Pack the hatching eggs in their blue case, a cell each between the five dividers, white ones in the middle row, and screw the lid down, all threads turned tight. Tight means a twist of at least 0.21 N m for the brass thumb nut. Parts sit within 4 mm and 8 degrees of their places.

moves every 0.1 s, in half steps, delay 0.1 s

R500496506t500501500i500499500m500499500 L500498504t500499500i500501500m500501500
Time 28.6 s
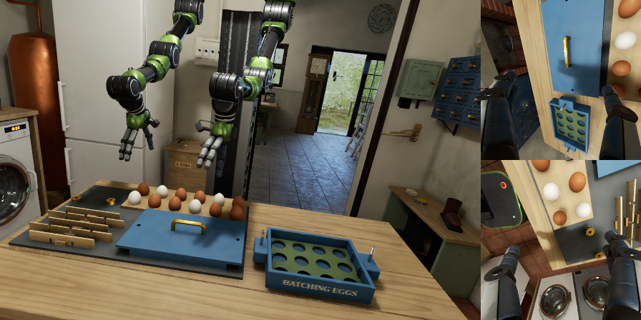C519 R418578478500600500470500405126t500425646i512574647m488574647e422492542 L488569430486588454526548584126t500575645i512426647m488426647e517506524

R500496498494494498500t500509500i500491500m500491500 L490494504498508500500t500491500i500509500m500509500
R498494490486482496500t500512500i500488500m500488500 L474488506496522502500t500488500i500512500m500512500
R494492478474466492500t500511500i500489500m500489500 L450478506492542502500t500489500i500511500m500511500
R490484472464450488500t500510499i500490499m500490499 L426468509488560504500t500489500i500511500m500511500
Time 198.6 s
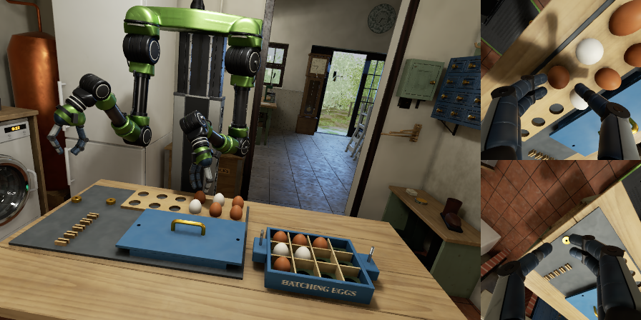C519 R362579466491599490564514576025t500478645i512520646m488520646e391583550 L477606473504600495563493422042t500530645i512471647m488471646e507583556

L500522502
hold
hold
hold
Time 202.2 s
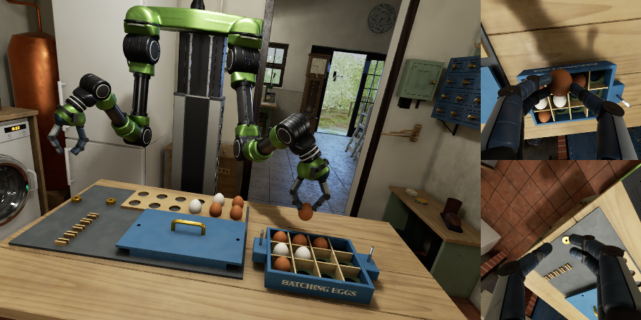C519 R362579466491599489564514576025t500478645i512520646m488520646e391583550 L568589425506600499597494475026t500521645i512479647m488478646e522568502

L620518438498474498500
L584536457498482498500
L548546475
L518538489
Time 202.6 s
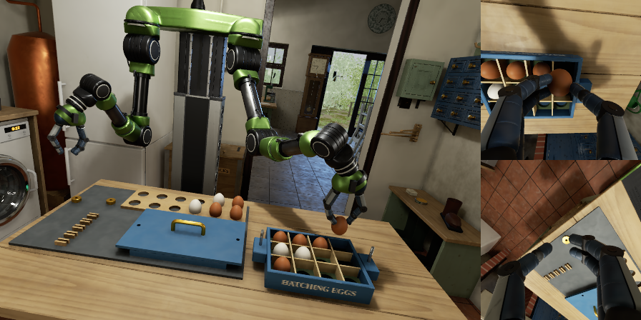C519 R362579466491599489564514576025t500478645i512520646m488520646e391583550 L587593415506600500599494488026t500521645i512479647m488478646e530559492

L505522497
hold
L498502502498500500500
hold
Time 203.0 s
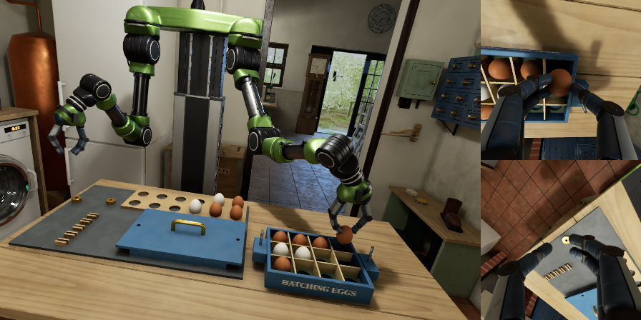C519 R362579466491599489564514576025t500478645i512520646m488520646e391583550 L589597414507600499599493489026t500521645i512479647m488478646e530559492

hold
Lt500493498i500508497m500508498
hold
hold
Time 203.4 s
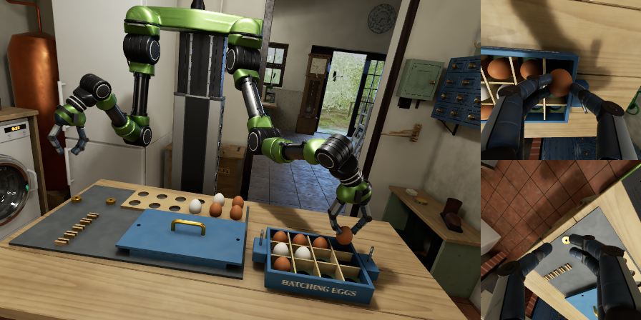C519 R362579466491599490564514576025t500478645i512520646m488520646e391583550 L589597414506600499599493489026t500522645i512479647m488478646e530559493

hold
hold
L497496504
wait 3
L498514502
L497532504
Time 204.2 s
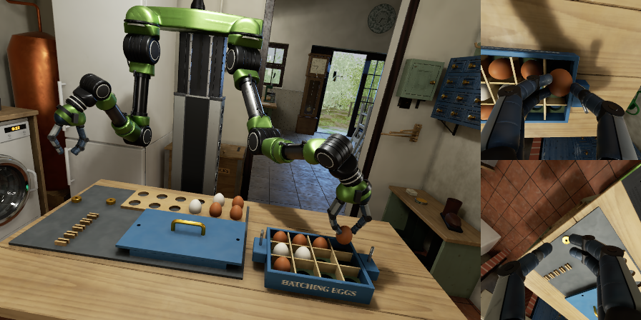C519 R362579466491599490564514576025t500478645i512520646m488520646e391583550 L589597414506600499599493489026t500522645i512479646m488479646e530559493

L497546504500498498500
L497548504
L500542502
L500536502
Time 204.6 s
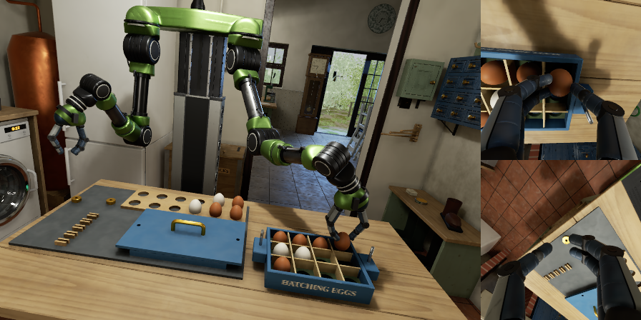C519 R362579466491599490564514576025t500478645i512520646m488520646e391583550 L588604414507600499599493490026t500522645i512479646m488479646e529560494

L500522502
hold
hold
hold
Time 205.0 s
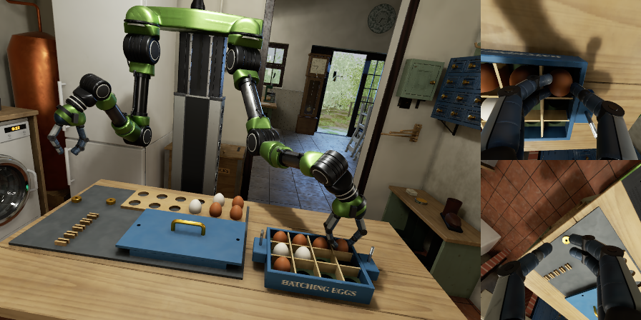C519 R362579466491599490564514576025t500478645i512520646m488520646e391583550 L589608414507600499599493490026t500522645i512479646m488479646e529560494

hold
L498500502t500496499i500504499m500504499
Lt500499500i500501500m500501500
Lt500501500i500498500m500498500
L500496502t500503500i500497500m500497500
L500474502
L497446504
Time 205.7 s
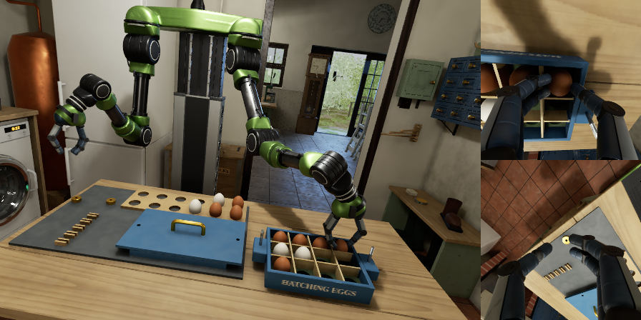C519 R362579466491599489564514576025t500478645i512520646m488520646e391583550 L588609414507600499599493490029t500523645i512477647m488476647e529561494

L484414507500504500500i500499500
L465396514500508500500t500501500
L430402527500514500500i500499500
L397420539502520500500
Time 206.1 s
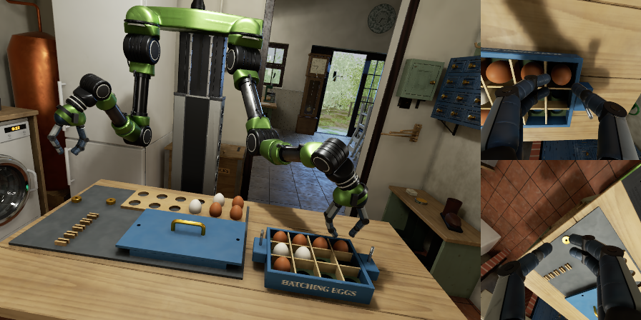C519 R362579466491599490564514576025t500478645i512520646m488520646e391583550 L586595415508600499599492487033t500525645i512476647m488475647e527562495

L368448550502526500500
L351468555502530500500
L342484559502532502500
L338492560502532502500
